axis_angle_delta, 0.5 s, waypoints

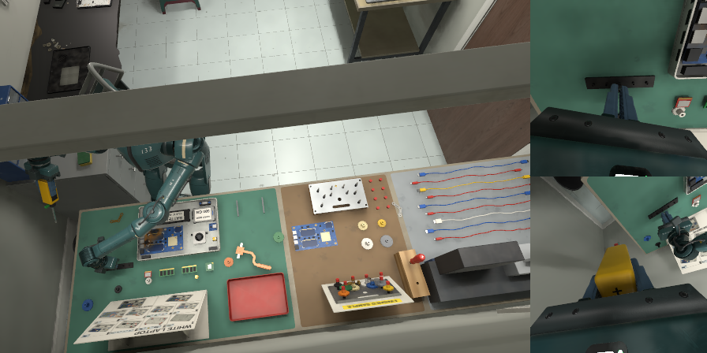R 336 -289 350, 58 -8 -81, 14 99 0, 42. L 545 -86 45, 1 0 -100, -2 100 0, 5. Base. Camera 650 662 1529, -39 -10 -92, -16 99 -3

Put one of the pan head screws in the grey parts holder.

right position: 0.0 0.1 0.1; rotation: 0.90 0.43 0.02 0.4; gripper: 3.2
left position: -0.3 0.4 -1.4; rotation: -0.52 0.44 0.73 0.2; gripper: 0.5
base: 0.0 0.0 0.0
